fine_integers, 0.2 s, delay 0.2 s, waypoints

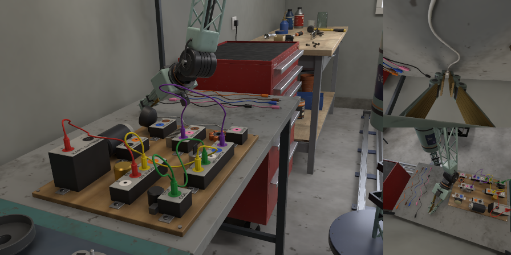R 937 -249 28, 44 -72 -54, 85 52 0, 12. Base. Camera 1008 1030 397, -17 -92 -34, -98 20 -5
93743,-24876,2808,10762,19195,-5883,1194,0,0,0

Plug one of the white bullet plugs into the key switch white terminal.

93692,-24923,3703,10755,19202,-5867,26,-6,-9,-1
